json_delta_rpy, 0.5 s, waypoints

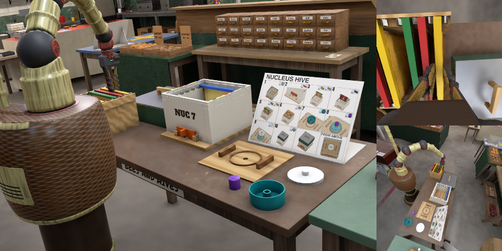R 677 339 192, -1 0 -100, 97 -25 0, 23. Base. Camera -771 -1105 676, 77 54 -35, 53 -84 -12

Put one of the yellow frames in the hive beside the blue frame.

{"arm": {"position": {"x": 0.6, "y": 0.3, "z": 5.1}, "rotation": {"roll": 0.0, "pitch": -0.1, "yaw": 0.0}, "grip": 0.07}, "base": {"forward": -0.1, "left": -0.1, "turn_left": 0.0}}
